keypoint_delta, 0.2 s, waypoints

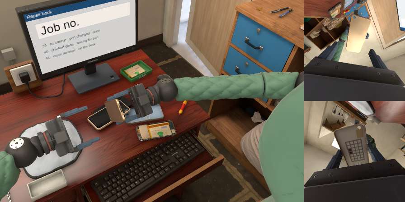R -97 683 624, -85 0 -53, 37 70 -61, 76. L -171 671 552, 85 0 53, -38 -71 60, 94. Base. Camera 824, 3 71 70, 100 -4 0

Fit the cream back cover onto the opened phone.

R500500500502503497499497503 L515496509 B500500500
